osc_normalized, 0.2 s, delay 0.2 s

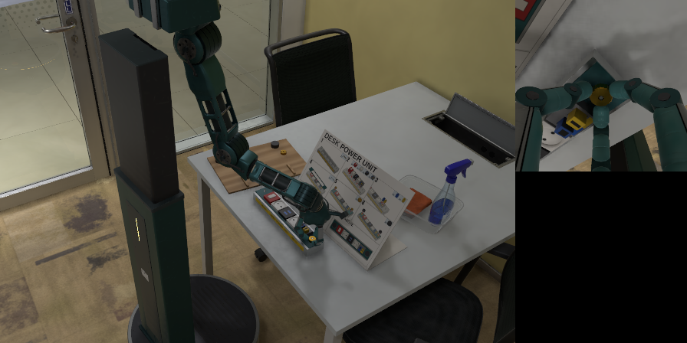R 289 -315 54, 0 0 -100, -98 -18 0, 22, tips 0 -20 150, 17 10 151, -16 9 151. Base. Camera -669 -1160 1323, 51 60 -62, 78 -63 2

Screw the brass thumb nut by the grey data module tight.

[-0.002, 0.003, 0.014, -0.002, 0.001, 0.324, 0.90, 0.000, 0.000, 0.000, -0.006, -0.004, 0.000, 0.000, 0.000, 0.000, 0.000, 0.000, 0.000]
